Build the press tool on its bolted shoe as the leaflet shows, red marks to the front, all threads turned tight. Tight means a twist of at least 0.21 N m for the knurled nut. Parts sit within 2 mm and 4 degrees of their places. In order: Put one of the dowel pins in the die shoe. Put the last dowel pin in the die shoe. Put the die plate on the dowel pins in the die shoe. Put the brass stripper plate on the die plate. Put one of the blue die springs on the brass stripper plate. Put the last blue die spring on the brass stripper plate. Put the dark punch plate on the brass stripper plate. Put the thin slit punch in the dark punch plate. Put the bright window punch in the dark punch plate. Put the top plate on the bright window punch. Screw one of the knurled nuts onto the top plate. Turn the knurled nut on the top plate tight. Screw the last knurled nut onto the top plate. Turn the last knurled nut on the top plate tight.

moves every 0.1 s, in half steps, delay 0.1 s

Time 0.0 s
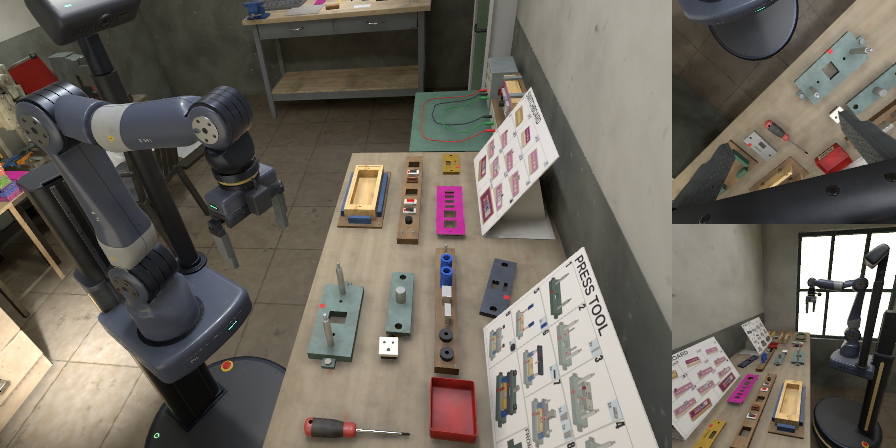C538 R454611389500600499561501579110e376557420

hold
R499496508504496498500
R502492524508488495500
R503488540513480493500
R504486552517474491500
R503484554517472489500
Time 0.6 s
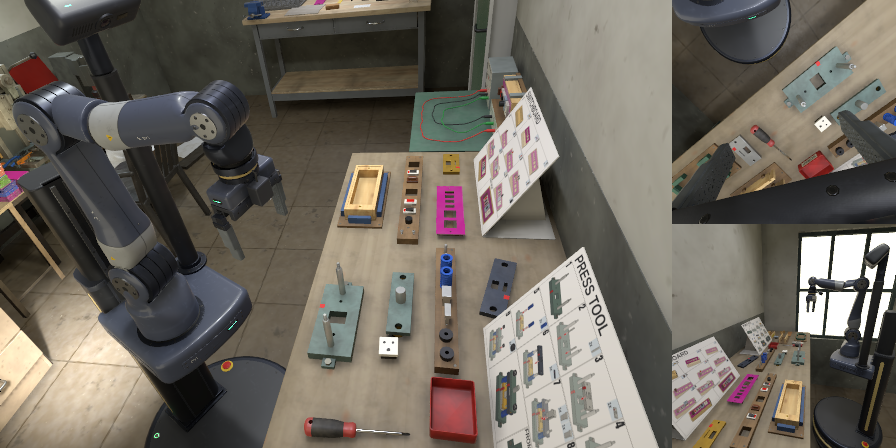C538 R455608397505600508549490586110e374557421

R503482556519472486500
R505482558519472484500
R505482558517472485500
R504484550515476487500
R503488538511482489500
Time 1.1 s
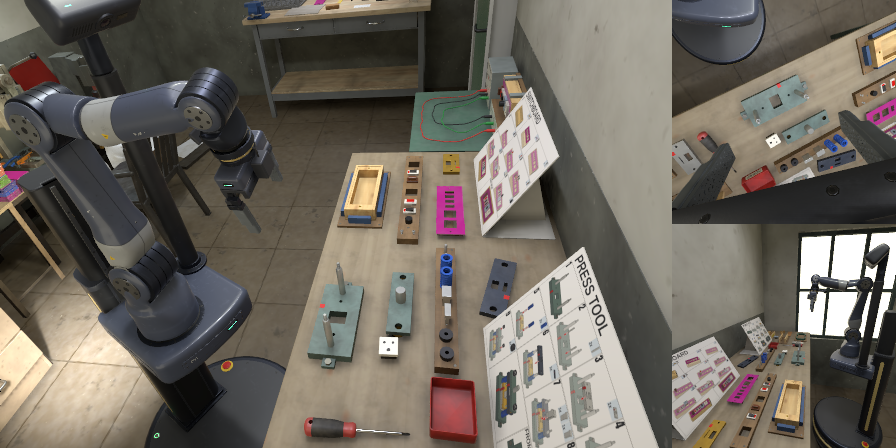C538 R457604412513596526523472593110e370558423

R502492522507488493500
hold
R500500500
hold
hold
R498494498
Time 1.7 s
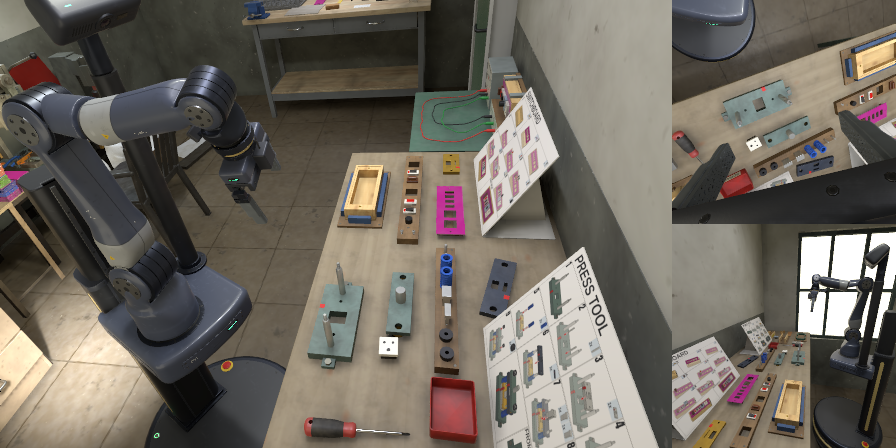C538 R457603415514594529517468593110e369558423

R498480498e498482500
R498464498e498464500
R500452498e500456500
R500450500e500458500
R498454500e500460500
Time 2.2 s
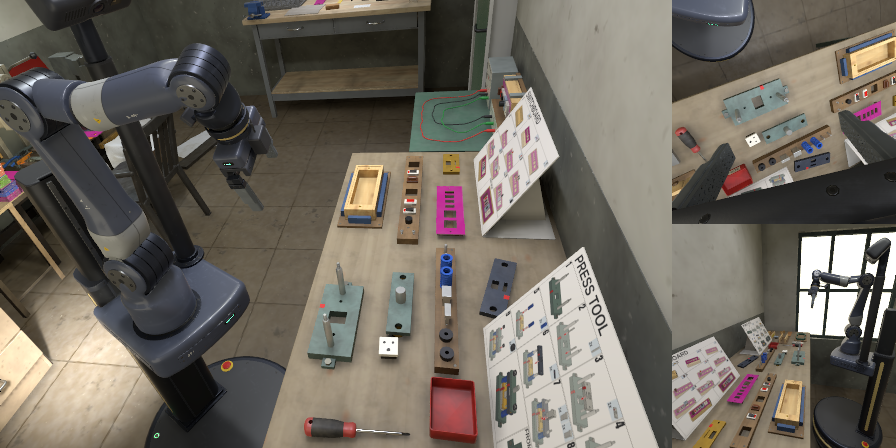C538 R457593415515594529517468593110e369549423

R498458498e498460500
R500464498e498460500
R500472498e498460500
Re498476500
hold
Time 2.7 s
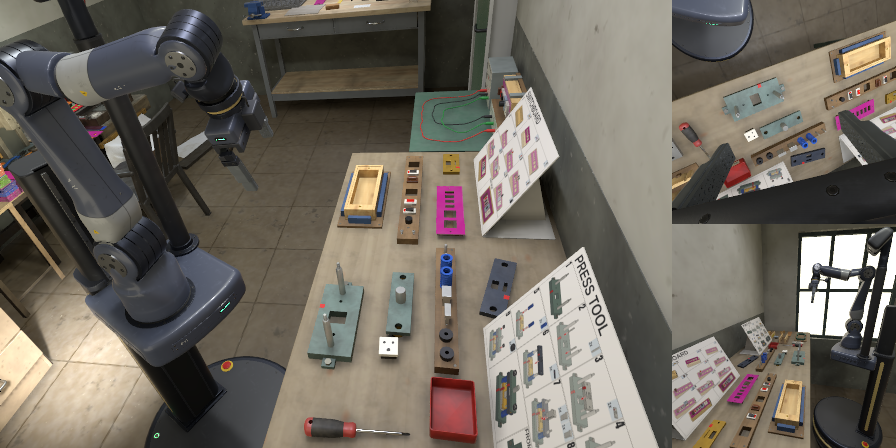C538 R457585415514594529517468593110e369539423

hold
hold
hold
hold
B502506505
B505515512
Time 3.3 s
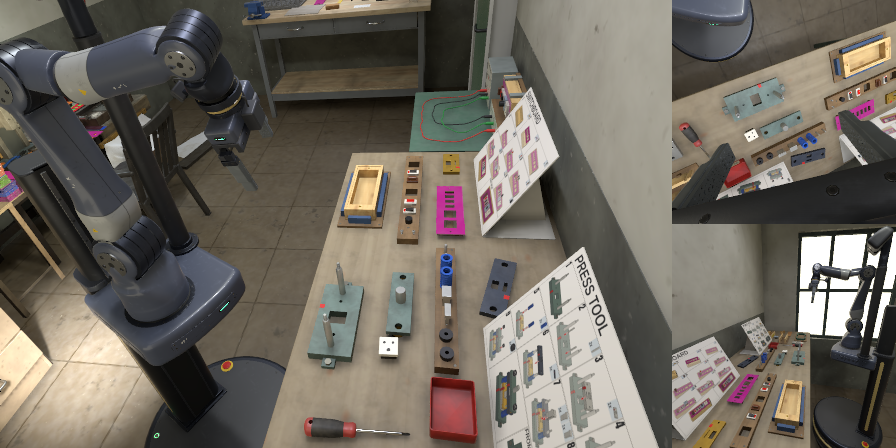C538 R457585416515594530517468593110e370540423

B509526520
R504500504500500500500 B512535528
B514543534
B516550540
B517557545
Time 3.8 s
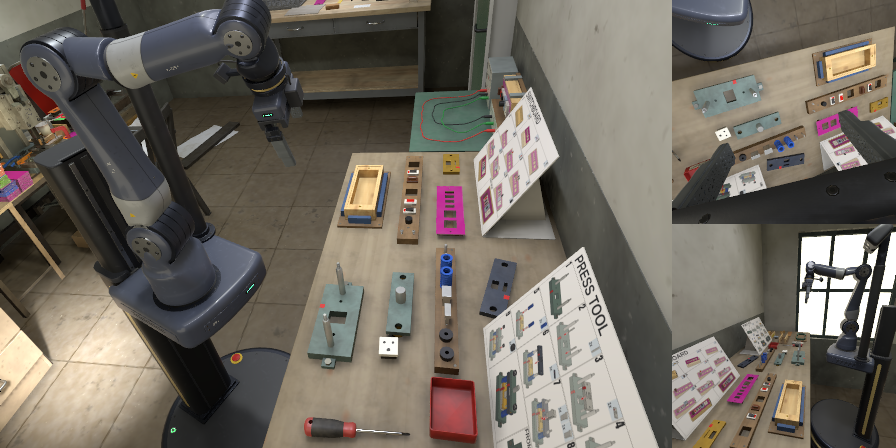C538 R476585439511594531506468595110e388540437

B518560547
B519564550
B520565551
B519563550
B519560548
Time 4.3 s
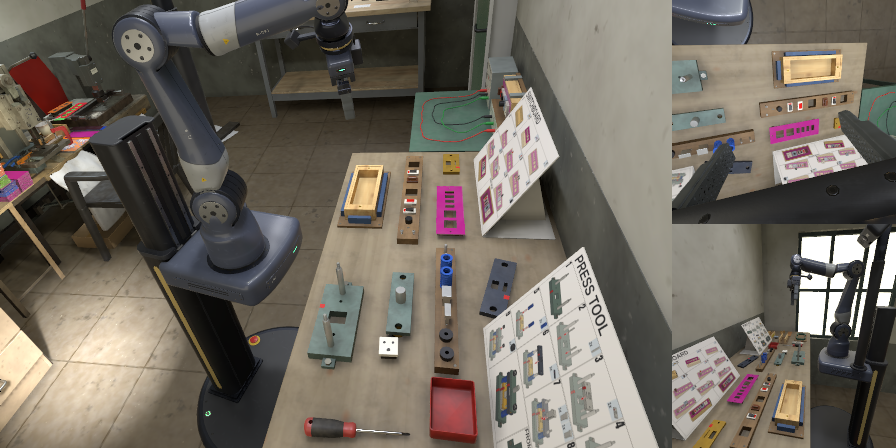C538 R501585482505594533488468594110e414540463

B518556545
B516550539
B514544535
B511534528
B508526521
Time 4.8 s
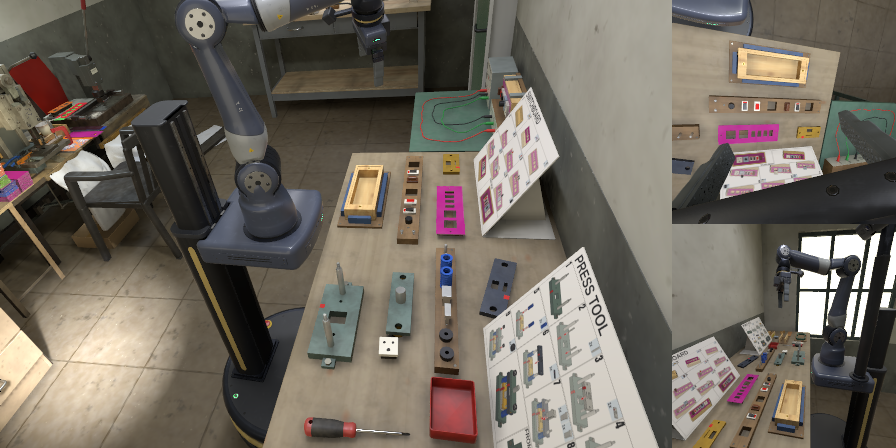C538 R514585518500594533475468591110e431540486

B505516512
hold
hold
hold
hold
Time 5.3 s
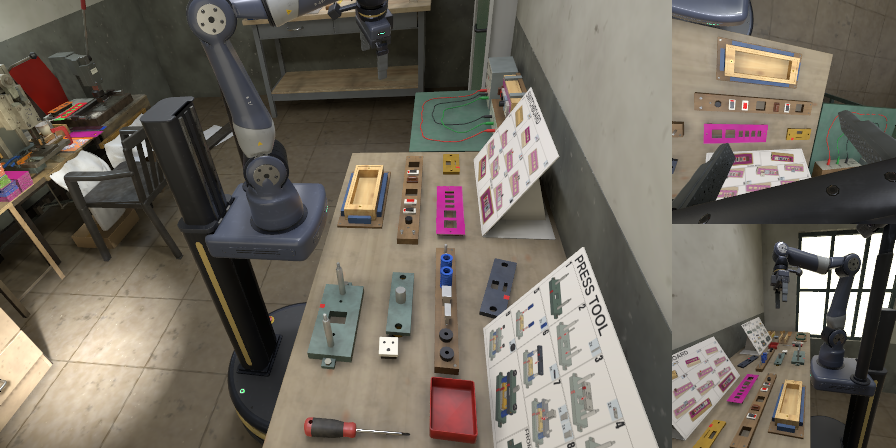C538 R515585523500594533473468591110e433540490

hold
hold
R500502496
R507522485
R518544472498498498460
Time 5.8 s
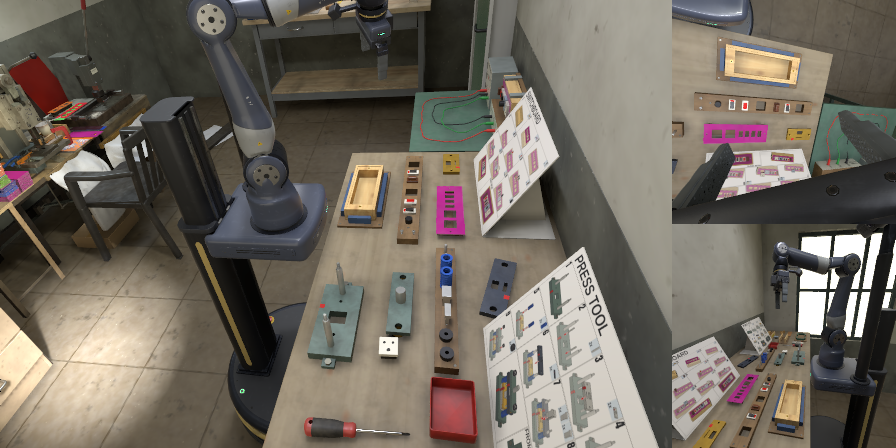C538 R515587522500594533473468591110e433540490

R527566458496492496460
R530580447492486495460
R531586445490484495460
R533588445490482495460
R533586445490482495460
